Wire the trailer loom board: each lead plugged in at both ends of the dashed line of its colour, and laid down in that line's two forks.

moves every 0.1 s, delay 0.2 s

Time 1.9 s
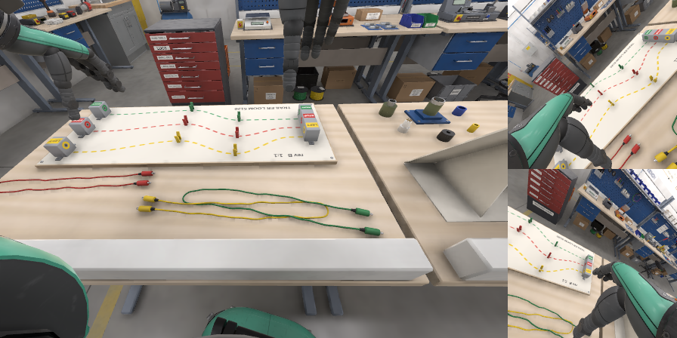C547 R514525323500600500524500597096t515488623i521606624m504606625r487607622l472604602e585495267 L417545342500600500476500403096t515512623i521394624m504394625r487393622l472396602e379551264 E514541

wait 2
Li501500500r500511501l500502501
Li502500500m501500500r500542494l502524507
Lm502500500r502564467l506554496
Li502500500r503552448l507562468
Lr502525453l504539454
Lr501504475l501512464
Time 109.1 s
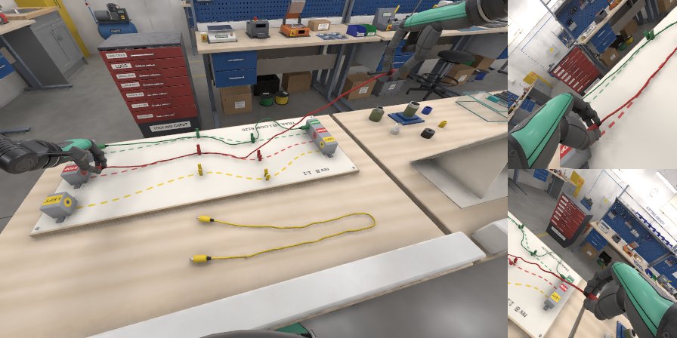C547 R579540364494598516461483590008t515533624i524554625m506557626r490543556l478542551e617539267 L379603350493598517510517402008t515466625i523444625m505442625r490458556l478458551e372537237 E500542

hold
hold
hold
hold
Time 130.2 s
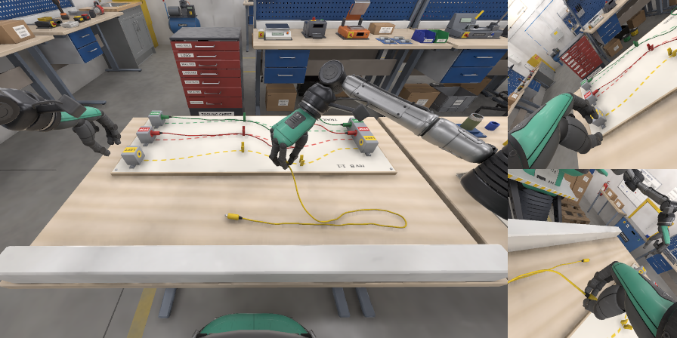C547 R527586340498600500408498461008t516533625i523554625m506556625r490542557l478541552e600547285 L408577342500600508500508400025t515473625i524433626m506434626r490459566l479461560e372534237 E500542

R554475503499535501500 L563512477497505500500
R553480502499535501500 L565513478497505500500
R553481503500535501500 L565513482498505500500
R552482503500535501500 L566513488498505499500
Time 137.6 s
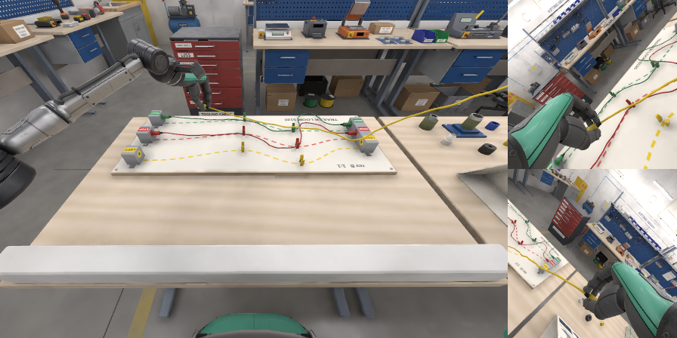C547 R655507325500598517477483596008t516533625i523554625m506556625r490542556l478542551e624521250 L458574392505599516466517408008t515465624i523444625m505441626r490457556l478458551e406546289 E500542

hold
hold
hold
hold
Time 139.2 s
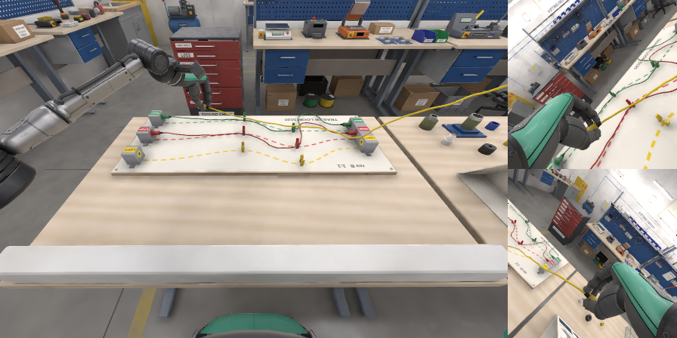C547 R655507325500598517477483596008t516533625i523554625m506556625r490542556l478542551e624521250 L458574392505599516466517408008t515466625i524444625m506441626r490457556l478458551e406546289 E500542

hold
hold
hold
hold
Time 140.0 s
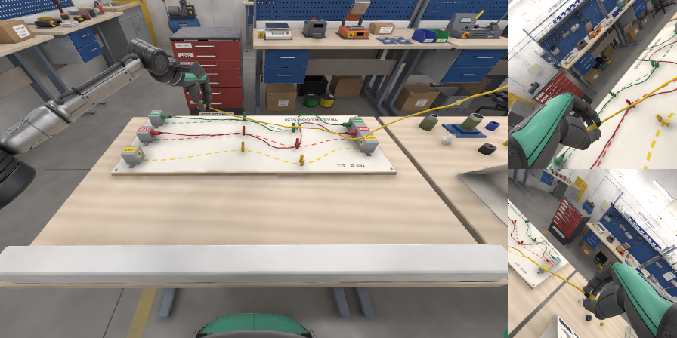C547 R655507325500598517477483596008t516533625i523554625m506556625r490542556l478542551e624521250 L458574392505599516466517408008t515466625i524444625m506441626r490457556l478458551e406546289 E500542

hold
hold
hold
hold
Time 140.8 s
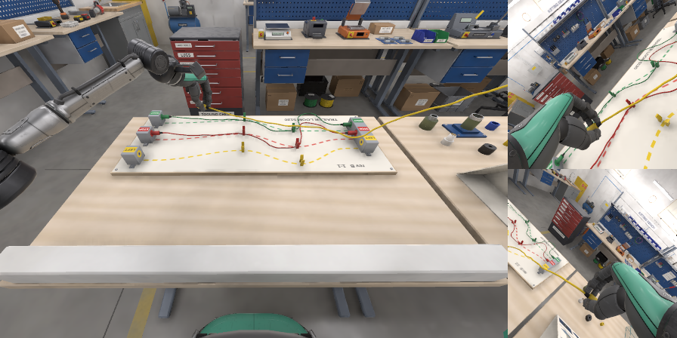C547 R655507325500598517477483596008t516533625i523554625m506556625r490542556l478542551e624521250 L458574392505599516466517408008t515466625i524444625m506441626r490457556l478458551e406546289 E500542

hold
R499504503 L499504499
R499511506501499500500 L498510499500501500500
R500520511 L497519498
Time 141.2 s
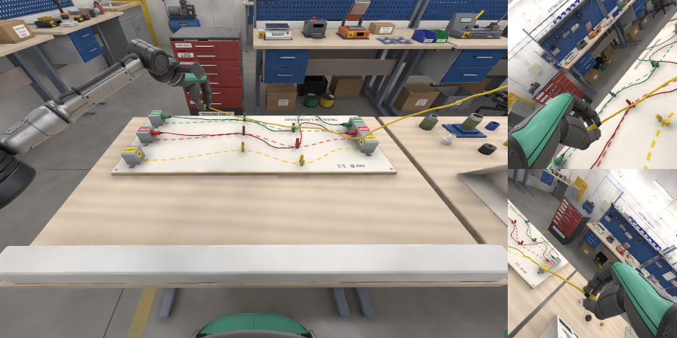C547 R655507326500598517477483596008t516533625i523554625m506556625r490542556l478542551e624521250 L458575392505599516466517408008t515466625i524444625m506441626r490457556l478458551e406546289 E500542

R500526515501498500500 L497525497500502500500
R500530514 L497529497e496509495
R499532509500499500500 L498530498e498509496
R497530505 L499529499e500509497
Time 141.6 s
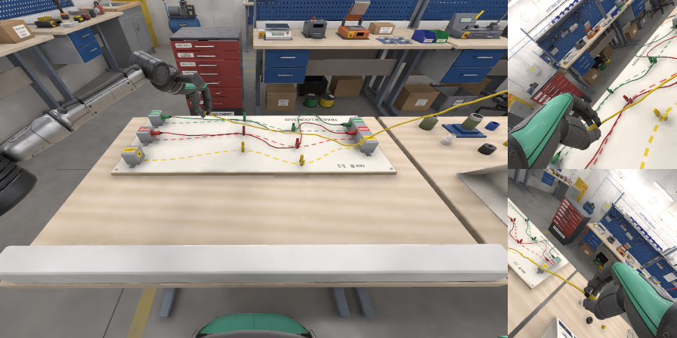C547 R654516330500598518475482595008t516533625i523554625m506556625r490542556l478542551e625526248 L457583391506599516464517408008t515466625i524444625m506441626r490457556l478458551e404550287 E500542

R493526503 L501527499
R488522503 L502522499
R483519504 L502520499
R481517506 L502518499
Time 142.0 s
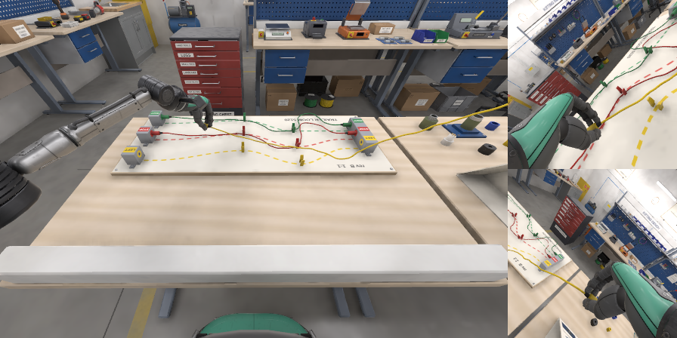C547 R652528333500598518475483595008t516533625i523554625m506556625r490542556l478542551e627529240 L457595391506599516464517408008t515466625i524444625m506441626r490457556l478458551e405554287 E500542

R480517506 L501517498
R481518505 L497513497500499499500
R482521504 L491512494500498499500
R484524503 L483509490501496500500
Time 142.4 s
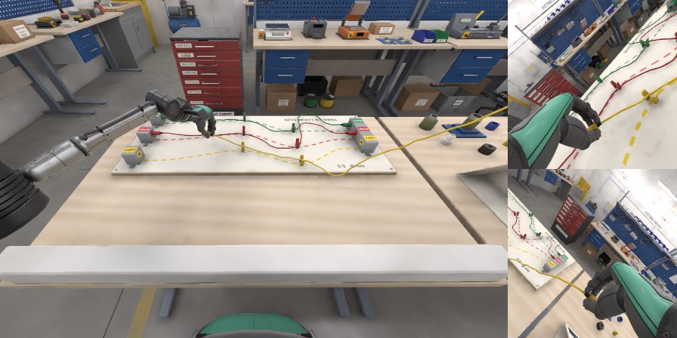C547 R645535335500598518475483595008t516533625i523554625m506556625r490542556l478542551e628530234 L458602390506599516464517408008t515466625i524444625m506441626r490457556l478458551e405557286 E500542

R485527502500501500500 L477507487500496500500
R487528501 L473504486500495500500
R487528501 L472502486500495500500
R487529501500501501500 L472501486500494500500
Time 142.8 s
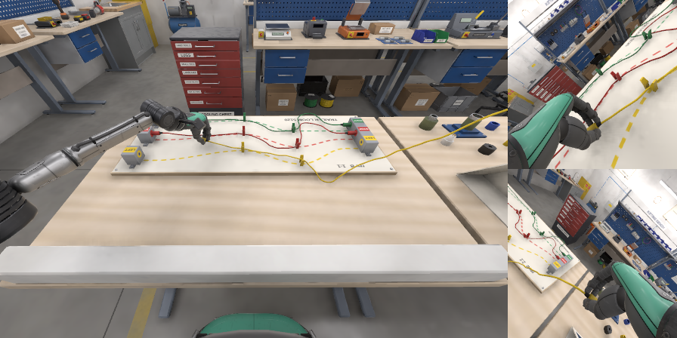C547 R639546336501598518475483595008t516533625i523554625m506556625r490542556l478542551e628529228 L450605386506598517468518407008t515466625i524444625m506441626r490457556l478458551e399558280 E500542

R487529501 L472500486499494500500
R487529501500501500500 L472499485499495500500e481492483
R487529501 L471497485500495500500
R487529501500501500500 L471497485500494500500
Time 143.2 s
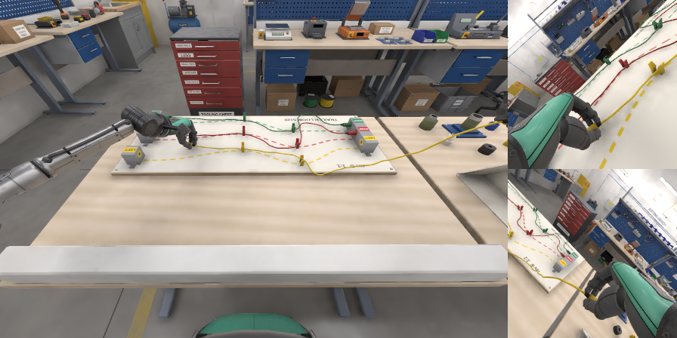C547 R633558337500598518477483596008t516533625i523554625m506556625r490542556l478542551e628529224 L439606381504598517476517404008t515466625i524444625m506441626r490457556l478458551e391556273 E500542

R487528501 L472497486500494500500
R487529501500501500500 L472498486500495500500
R488529501500501500500 L472497486500495500500
R488528501 L473498486499495500500
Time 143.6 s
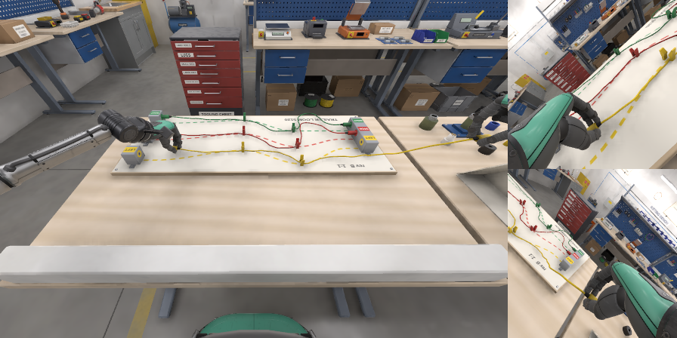C547 R627571337501598518478483596008t516533625i523554625m506556625r490542556l478542551e628528223 L426605374503598518485518403008t515466625i524444625m506441626r490457556l478458551e384553265 E500542

R489526501501501500500 L476498487499495500500
R491520501 L482498490500496500500
R494512501 L488498494
R497505500 L494499497500499500500
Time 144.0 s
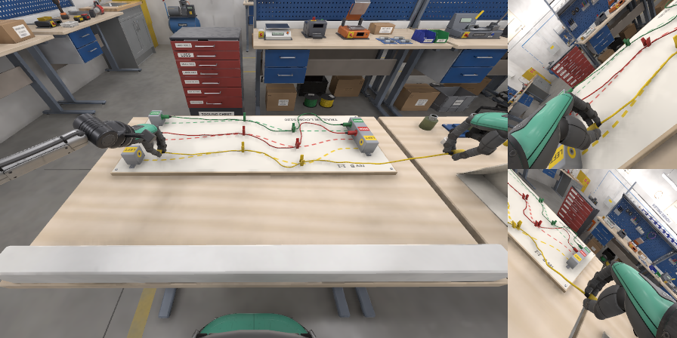C547 R623581338501598518479482596008t516533625i523554625m506556625r490542556l478542551e628528223 L417604369502598517491517402008t515466625i524444625m506441626r490457556l478458551e380551259 E500542

R499502500 L497500499
L499500499
R500500500
hold
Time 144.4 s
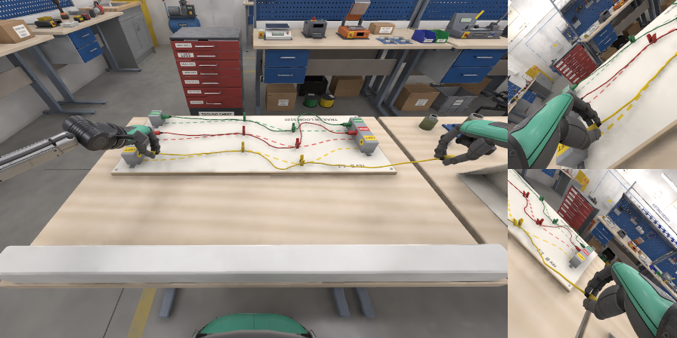C547 R622583338501598519479482596008t516533625i523554625m506556625r490542556l478542551e628528223 L414604368501598518492518402008t515466625i524444625m506441626r490457556l478458551e379550257 E500542

hold
R494498508499501500500
R488497518499503500500
R478495532500504500500
R470493543500505500500
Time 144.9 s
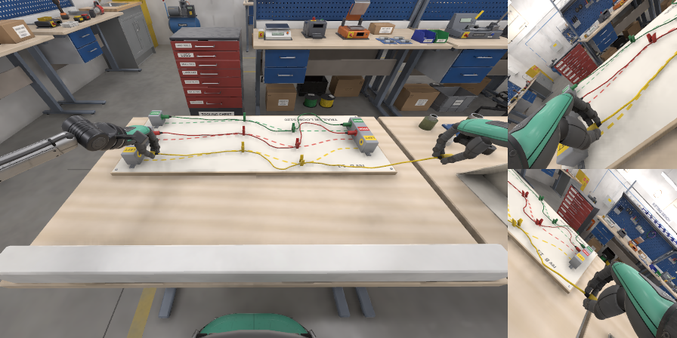C547 R620583341501598518481483597008t516533625i523554625m506556625r490542556l478542551e628530226 L414604368501598518492518402008t515466625i524444625m506441626r490457556l478458551e379550258 E500542

R463491551500506501500
R462491555500507500500e489518559
R462492556500507500500e483515561
R461493556500507500500e477511561
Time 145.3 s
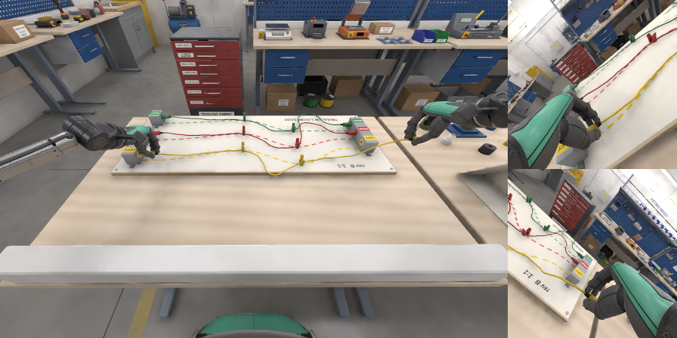C547 R605580363502599517490483598008t516533625i523554625m506556625r490542556l478542551e626537246 L414604368501598518492518402008t515466625i524444625m506441626r490457556l478458551e379550257 E500542

R461498555500507500500e471510560
R461500556501507500500e465507558
R463504552500506500500
R467507545500506500500
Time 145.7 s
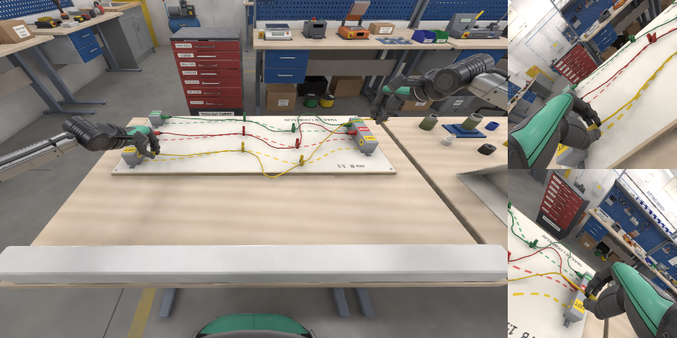C547 R591579383503599516498484599008t516533625i523554625m506556625r490542556l478542551e615541270 L414604368501598518492518402008t515466625i524444625m506441626r490457556l478458551e379550257 E500542

R477517528501505500500
R487527509
R498537490501500499500
R504541478500496499500
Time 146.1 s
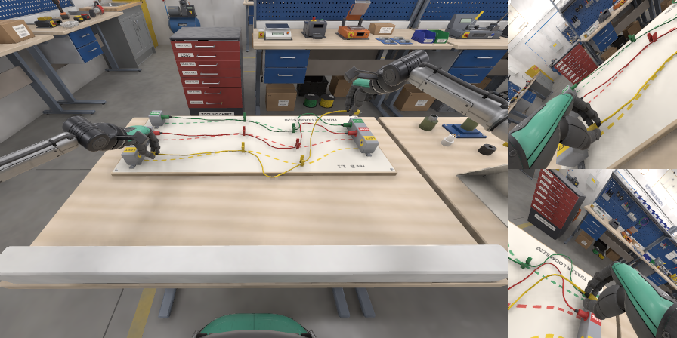C547 R581586395504599516504484599008t516533625i523554625m506556625r490542556l478542551e604544282 L414604368501598518492518402008t515466625i524444625m506441626r490457556l478458551e380550257 E500542

R507540474500492500500
R506534475500489500500
R505524481500490500500e514502483
R503516488500492500500
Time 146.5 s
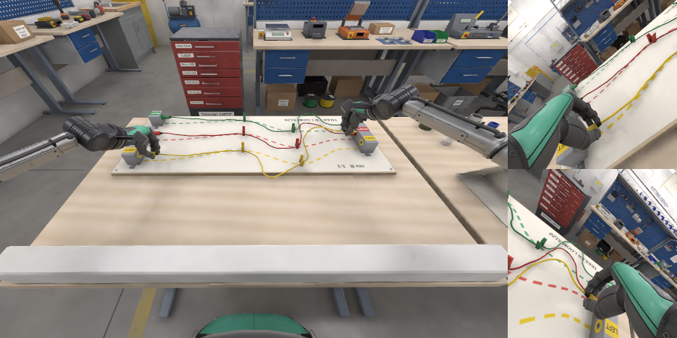C547 R583601386503599517495484598008t516533625i523554625m506556625r490542556l478542551e610550274 L414604368501598518492518402008t515466625i524444625m506441626r490457556l478458551e379550257 E500542

R502507495
R500503497
hold
R500500499
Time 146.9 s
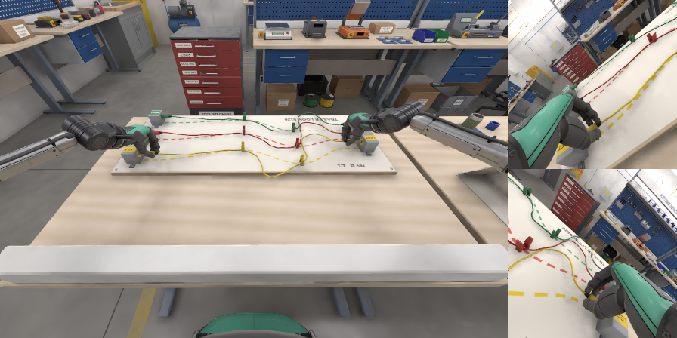C547 R584606383502599517488483598008t516533625i523554625m506556625r490542556l478542551e612549271 L414604368501598518492518402008t515466625i524444625m506441626r490457556l478458551e379550257 E500542

hold
hold
R505500500500499500500 L495500499500498500500
R509500499 L491499499500496501500
R510499499500499499500 L490499499
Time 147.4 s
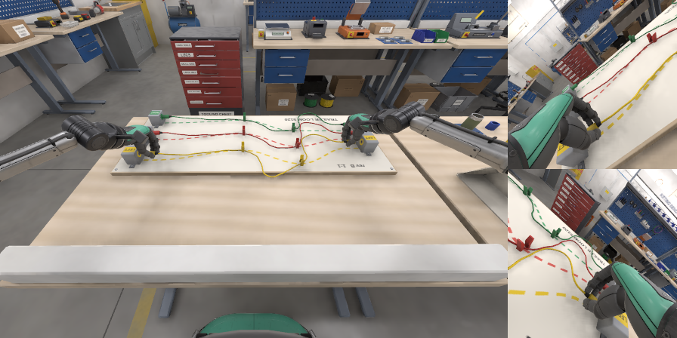C547 R584606383502599517488484598008t516533625i523554625m506556625r490542556l478542551e612549271 L414604368501598518493518402008t515466625i524444625m506441626r490457556l478458551e379550257 E500542

R508499499 L492499499500499500500
R509499500 L491500500
R509500500 L491500500
R507500500 L493499500
